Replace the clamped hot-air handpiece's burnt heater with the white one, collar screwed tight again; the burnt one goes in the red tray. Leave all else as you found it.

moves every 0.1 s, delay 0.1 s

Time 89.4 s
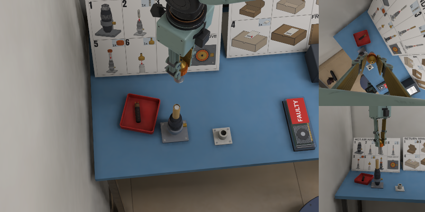C565 R516765403500600502560499580039e598611355

R497500462
R497507472498500500500
R498511485
R500511494
R500507500
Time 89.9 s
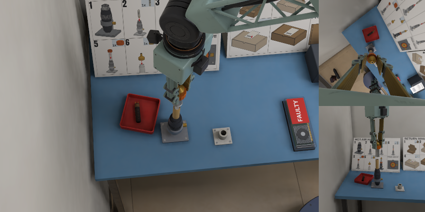C565 R514765385500600501560499580039e598608346

hold
R500500500
hold
hold
hold
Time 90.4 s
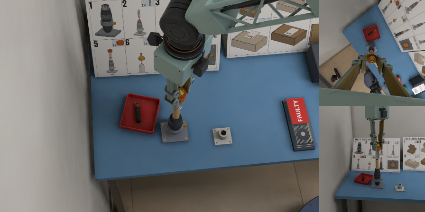C565 R514767385500600500560500580039e597609347

R499502499
R499505499
R499506499
R500507500
R500510500
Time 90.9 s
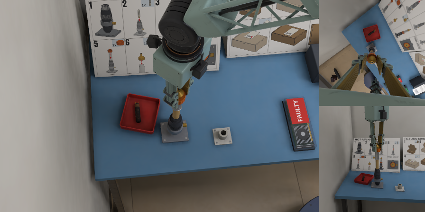C565 R514769385500600500560500580039e596610347

R500513500
R500509500
R500503500
hold
hold
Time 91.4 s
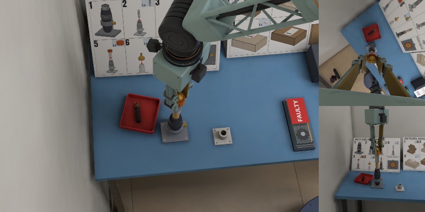C565 R514774385500600500560500580039e594611348

R500506500
R500513499
R500522499
R500525499
R500524500
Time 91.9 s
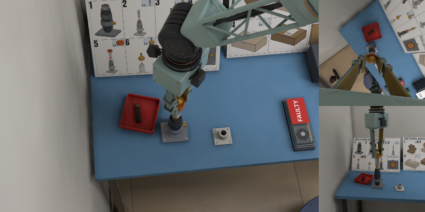C565 R514781385500600500560500580039e591614349

R500521500
R500524500
R500529500
R500526500
R501520500
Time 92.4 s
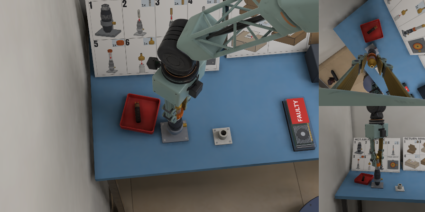C565 R514795385501600499560500580039e584621352

R501513500
R500509500
R500505500
hold
hold
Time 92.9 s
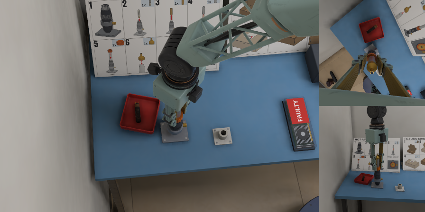C565 R514801385500600500560500580039e581624354

R500501500500517500500
R500501499500534500500
R500501499500538500500
R500501500500539500500
R500501500500539500500
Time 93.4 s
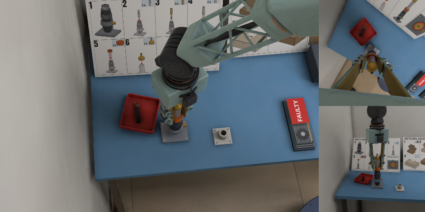C565 R514801385500600500590500543039e581624354

R500501500500539500500
R500501499500539500500
R500501499500539500500
R500501499500539500500
R500501500500539500500
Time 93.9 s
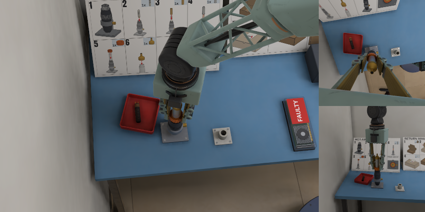C565 R514801385500600500595500470039e581624354

R500501500500539500500
R500501500500539500500
R500501499500538500500
R500501499500538500500
R500501499500539500500
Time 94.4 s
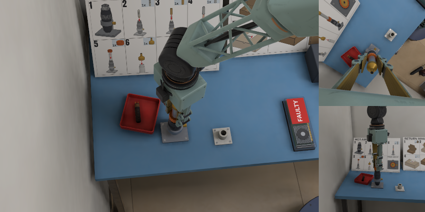C565 R514801385500600500549500413039e581624354

R500501500500539500500
R500501500500539500500
R500501500500539500500
R500501499500538500500
R500501499500539500500
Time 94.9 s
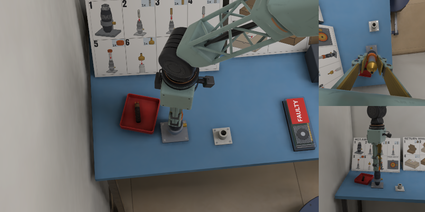C565 R514801385500600500476500403039e581624354

R500501499500539500500
R500501500500539500500
R500501500500539500500
R500501499500539500500
R500501499500539500500
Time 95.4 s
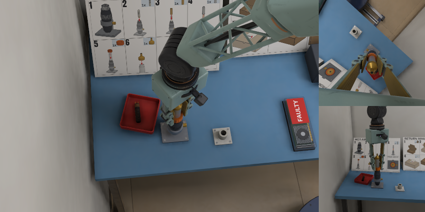C565 R514801385500600500416500446039e581624354

R500501499500538500500
R500501499500538500500
R500501499500539500500
R500501499500539500500
R500501499500539500500
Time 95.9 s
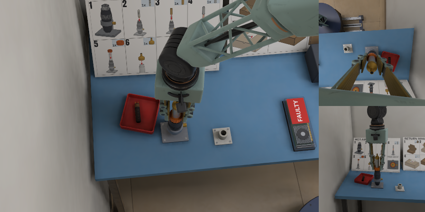C565 R514801385500600500402500518039e581624354

R500501499500539500500
R500501499500539500500
R500501499500539500500
R500501499500539500500
R500501499500538500500
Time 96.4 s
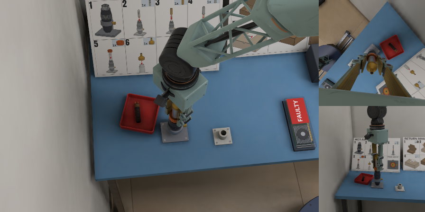C565 R514801385500600500441500581039e581624354

R500501499500538500500
R500501499500539500500
R500501499500539500500
R500501500500536500500
R500501500500522500500
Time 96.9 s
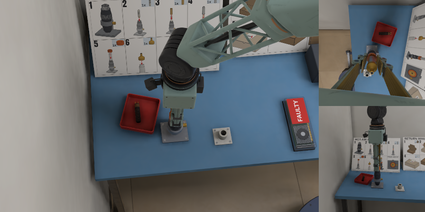C565 R514801385500600500511500599039e581624354

hold
R500500499500501500500
hold
hold
R500500500500500500511
hold
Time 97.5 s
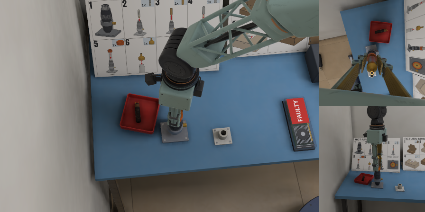C565 R514801385500600500524500597039e581624354

hold
hold
R500500500500497500500
R500500500500483500500
R500500500500468500500
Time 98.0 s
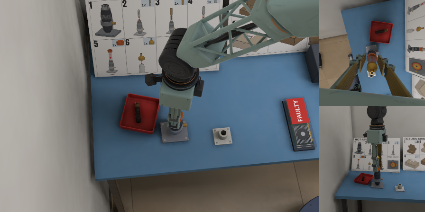C565 R514801385500600500519500598050e581624354

R500500500500462500500
R500500500500461500500
R500500500500461500500
R500500500500461500500
R500500500500461500500
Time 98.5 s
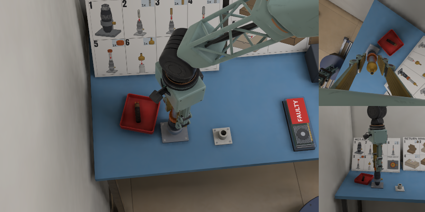C565 R514801385500600500448499585050e581624354

R500500500500461499500
R500500500500462499500
R500500500500462500500
R500500500500462500500
R500500500500461500500
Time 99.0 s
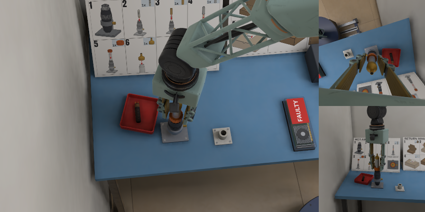C565 R514801385500600500403500526050e581624354

R500500500500461500500
R500500500500462500500
R500500500500462500500
R500500500500461500500
R500499500500461500500
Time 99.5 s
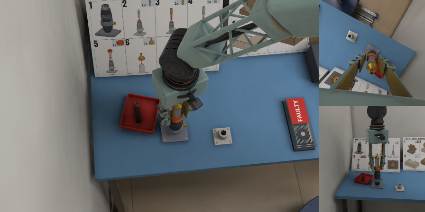C565 R514801385500600500412500452050e581624354

R500500500500462499500
R500500500500462499500
R500500500500461500500
R500500500500461500500
R500500500500462500500
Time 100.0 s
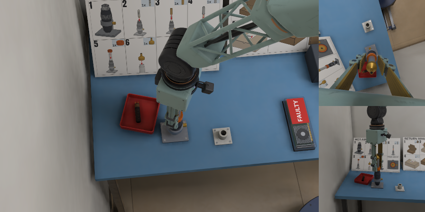C565 R514801385500600500469500405050e581624354

R500500500500462500500
R500500500500461500500
R500500500500461500500
R500500500500462500500
R500500500500462500500
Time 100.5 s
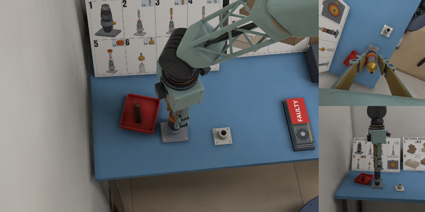C565 R514801385500600500543500410050e581624354

R500500500500461500500
R500500500500461500500
R500499500500464500500
R500500500500479500500
R500500500500494500500
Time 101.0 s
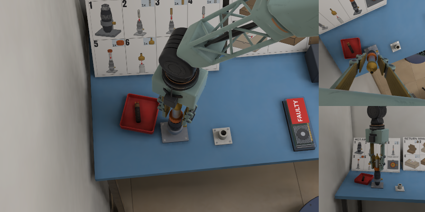C565 R514801385500600500591500459050e581624354

hold
R500500500500500500460
R500500500500500500460
R500500500500501500460
hold
R500500500500500500460
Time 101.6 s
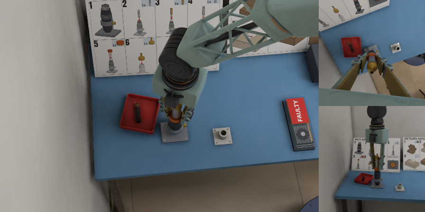C565 R514801385500600500592500460040e581624354

hold
R500500500500502500500
R500500500500517500500
R500500500500532500500
R500500500500538500500
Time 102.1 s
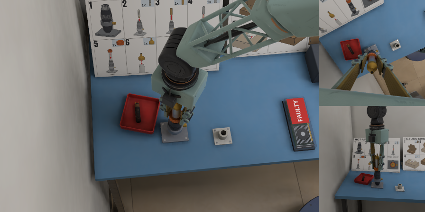C565 R514801385500600500583500444039e581624354

R501500500500539500500
R501500500500538500500
R501500500500538500500
R501500500500539500500
R501500500500539500500
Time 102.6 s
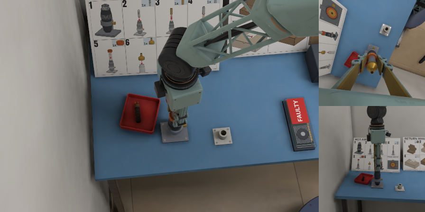C565 R514801385500600500522500403039e581624354

R501500499500539500500
R501500499500539500500
R501500499500538500500
R501500499500538500500
R501500499500539500500
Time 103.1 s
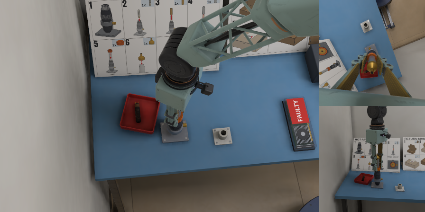C565 R514801385500600500449500414039e581624354

R501500499500539500500
R501500499500538500500
R500500499499538500500
R500500499499539500500
R500500499500539500500
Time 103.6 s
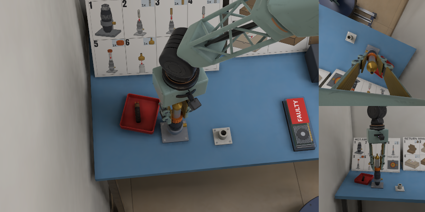C565 R514801385500600500404500472039e581624354

R500500499500539500500
R500500499499539500500
R500500499499538500500
R500500499500538500500
R500500499500539500500
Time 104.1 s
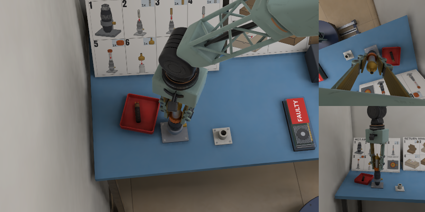C565 R514801385500600500411500546039e581624354

R500500499499539500500
R500500499500538500500
R499500499500538500500
R499500499500539501500
R499500499500539501500
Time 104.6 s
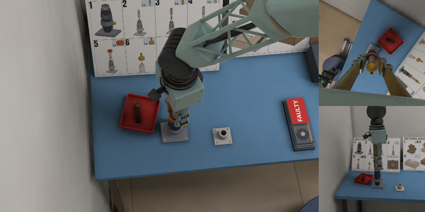C565 R514801385501600500467500594039e580625354

R499500499500539500500
R499500500500536500500
R499500500500521501500
R499500500500507501500
hold
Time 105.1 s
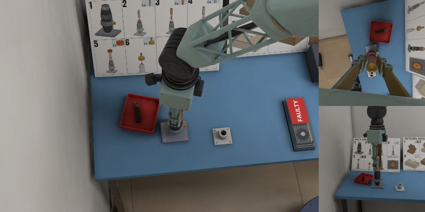C565 R514801385500600500524500597039e581624354

hold
R499500500500499500511
hold
hold
hold
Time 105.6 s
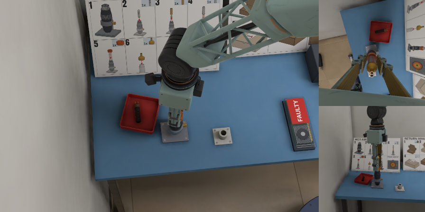C565 R514801385500600500524500597039e581624354

hold
hold
hold
hold
R500500500500497500500
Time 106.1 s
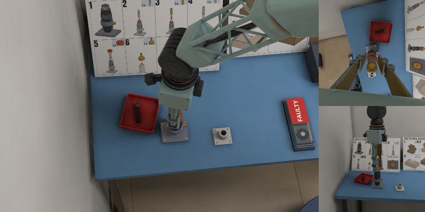C565 R514801385500600500524500597050e581625354

R500500500500483500500
R500500500500468500500
R500500500500462500500
R500500500500462500500
R500500500500461500500
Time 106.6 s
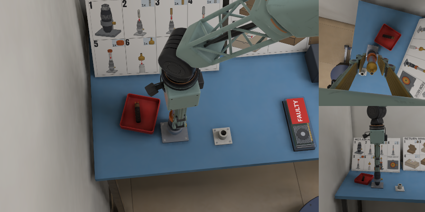C565 R514801385500600500476500597050e581624354

R500500500500461500500
R500500500500462500500
R500500500500462500500
R500500500500461500500
R500500500500461500500
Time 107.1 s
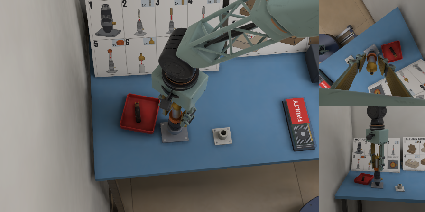C565 R514801385500600500416500554050e581624354

R500500500500461500500
R501500500500462500500
R501500500500462500500
R500500500500461499500
R500500500500461499500
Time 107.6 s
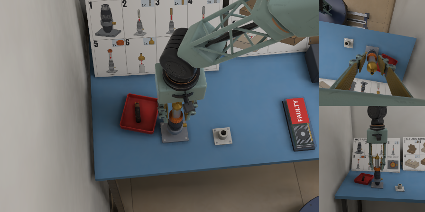C565 R514801385500600500402500481050e581624354

R500500500500462500500
R500500500500462500500
R500500500500461500500
R500500500500461500500
R500500500500462500500
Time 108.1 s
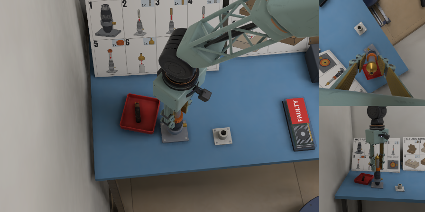C565 R514801385500600500442500418050e581624354

R499500500500462500500
R500500500500461500500
R500500500500462500500
R500500500500462500500
R500500500500461500500
